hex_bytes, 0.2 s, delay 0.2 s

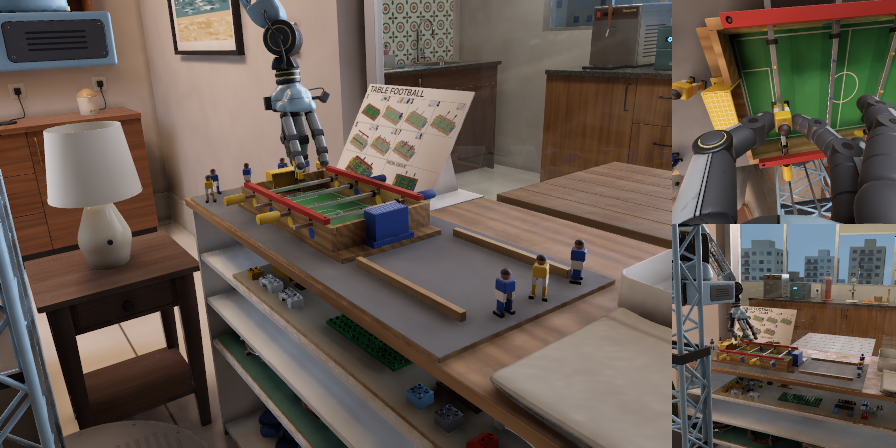R -110 288 1349, 5 99 -10, 41 -11 -91, 15, tips 0 -21 175, 30 95 176, 0 17 177, -30 102 174. Base. Camera 420, -2 32 95, 100 6 0

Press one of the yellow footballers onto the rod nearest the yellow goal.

8007F185F800800800FEB800800800800800800800800800800800800800800800
